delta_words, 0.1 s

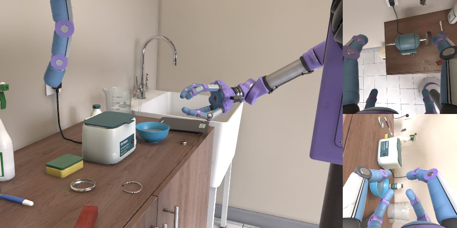R 75 285 1245, -93 13 -35, -36 -59 73, 59, tips 0 -42 179, 36 0 179, 0 36 179, -36 0 179. L -231 17 393, -52 85 5, -26 -21 94, 195, tips 0 110 179, 110 0 179, 0 -110 179, -110 0 179. Camera 442, 1 26 97, 100 -5 0

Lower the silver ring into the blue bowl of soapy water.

R left 1 down 11 away 6 tipnear 8 cw 12 tipleft 5 close 11t500506498i488500496m500488496r512500496 L right 0
